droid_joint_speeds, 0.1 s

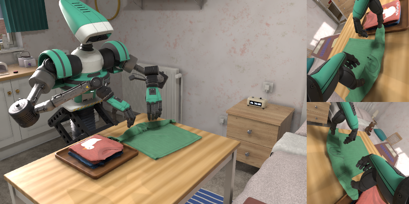R joints 52 54 -38 128 59 -78 22, 476 -133 91, -1 0 -100, 83 56 -1, 47, tips 15 16 124, 21 78 125, 4 78 125, -13 78 122, -27 80 109. L joints 63 35 -50 115 57 -84 16, 491 40 79, -7 5 -100, -69 71 9, 47, tips 15 -16 124, 21 -78 126, 4 -78 125, -13 -78 121, -28 -80 109. Torso joints 171. Base. Camera 1342 -932 604, -61 72 -33, 77 64 -2

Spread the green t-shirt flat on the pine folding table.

[0.14, -0.24, -0.16, -0.14, -0.05, -0.20, 0.02, 0.51, 0.000, 0.000, 0.000, 0.000, 0.000, 0.000, 0.000, 0.000, 0.000, 0.000, 0.000, 0.000, 0.000, 0.000, 0.000, -0.03, 0.07, 0.01, 0.07, -0.10, -0.09, 0.23, 0.51, 0.000, 0.000, 0.000, 0.000, 0.000, 0.000, 0.000, 0.000, 0.000, 0.000, 0.000, 0.000, 0.000, 0.000, 0.000, 0.000, 0.000, 0.000, 0.00]
